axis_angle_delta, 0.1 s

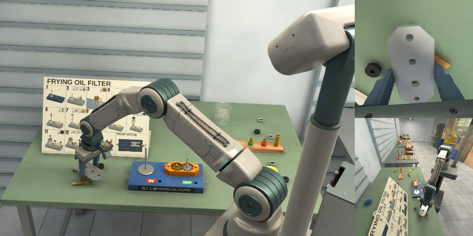R 736 -4 63, 20 -1 -98, 2 100 -1, 56. Base. Camera -195 785 1060, 47 -70 -54, -81 -58 4

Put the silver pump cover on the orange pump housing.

position: -4.7 -0.2 3.1; rotation: 0.00 0.00 -1.00 18.0; gripper: 4.7
base: 0.0 0.0 0.0
